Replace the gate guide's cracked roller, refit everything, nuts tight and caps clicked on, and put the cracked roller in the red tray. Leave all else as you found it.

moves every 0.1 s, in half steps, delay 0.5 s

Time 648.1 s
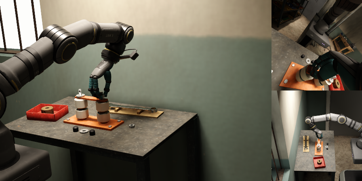C516 R467602593500600501419500441011t513528604i520550605m505552605e445550544

Rt500495500
hold
hold
hold
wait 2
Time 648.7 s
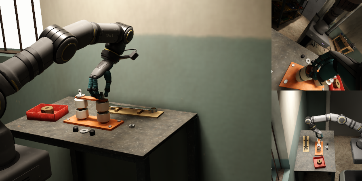C516 R467602593500600500419500441018t513524604i520554605m505556605e445550545

hold
R500500500500524500500
R500500500500566500500i499501500
R500498500500608500500
R500498497500632500500
R500496497501640502500
R500498497501642502500
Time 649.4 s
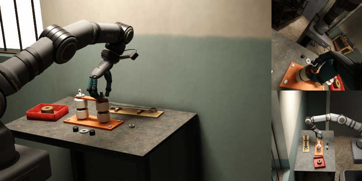C516 R467602593500600500419500441025t513520604i521558605m505559605e445550545

R502498499501642502500
R502500499501642502500
R502498499500642500500
R502498499502642499500
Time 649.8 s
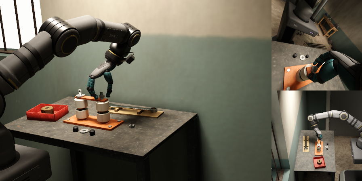C516 R467603593501600500400501494026t513520604i520559605m505559605e448544537

R502498499502642499500
R502500499502640499500
R500500497500630500500
R502500499500610500500
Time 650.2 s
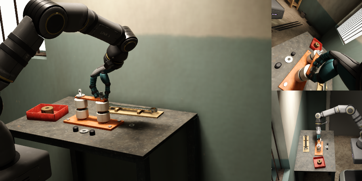C516 R467602593500600500426500567026t513520604i520559605m505559605e444529523

R502498499502592499500
R501498502502580499500
R500498503502576499500
R500498503503574500500
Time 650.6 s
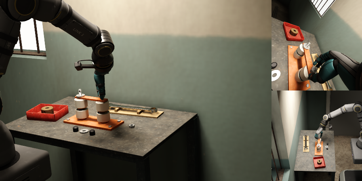C516 R467603593500600499506501600026t513520604i520559605m505559605e425515515

R500498503503572500500
R501498502500574500500
R502500503500592500500
R504498502499614498500
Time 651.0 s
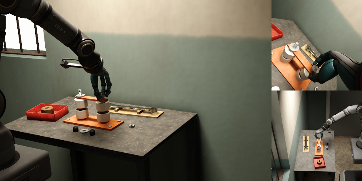C516 R467603592500600499549501587026t513520604i520559605m505559605e417513516

R504498502500634497500
R504496502500642497500e464546596
R501498502500644497500
R498500501499642498500
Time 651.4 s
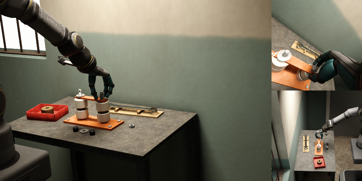C516 R466603592499600499580501561026t513520604i520559605m505559605e410512521

R497502500500640500500
R498502501498640501500
R500502500498640501500
R500502500500640503500
